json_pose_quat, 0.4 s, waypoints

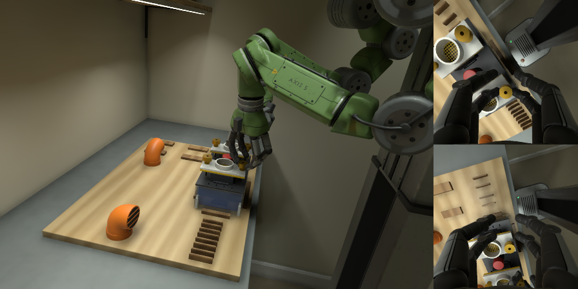R 301 -124 176, -3 -10 -99, -98 22 1, 33, tips 18 -24 147, 18 24 147, -18 25 147, -18 -25 147. L 297 48 155, -8 -18 -98, -81 59 -4, 27, tips 18 21 147, 18 -21 147, -18 -16 146, -18 17 146. Base. Camera 277 735 473, 14 -91 -39, -98 -19 10
{"right": {"position": [0.301, -0.124, 0.176], "rotation": [0.045, 0.623, -0.780, 0.032], "gripper": 0.033, "thumb": [0.018, -0.024, 0.147], "index": [0.018, 0.024, 0.147], "middle": [-0.018, 0.025, 0.147], "ring": [-0.018, -0.025, 0.147]}, "left": {"position": [0.297, 0.048, 0.155], "rotation": [0.078, 0.451, -0.887, 0.064], "gripper": 0.027, "thumb": [0.018, 0.021, 0.147], "index": [0.018, -0.021, 0.147], "middle": [-0.018, -0.016, 0.146], "ring": [-0.018, 0.017, 0.146]}, "base": [0.000, 0.000, 0.000]}

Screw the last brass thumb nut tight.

{"right": {"position": [0.301, -0.125, 0.176], "gripper": 0.032, "thumb": [0.018, -0.025, 0.147], "index": [0.018, 0.025, 0.147], "middle": [-0.018, 0.024, 0.146]}, "left": {"position": [0.293, 0.052, 0.156], "rotation": [0.078, 0.294, -0.951, 0.055], "index": [0.018, -0.021, 0.146], "middle": [-0.018, 0.008, 0.134], "ring": [-0.018, -0.008, 0.135]}}
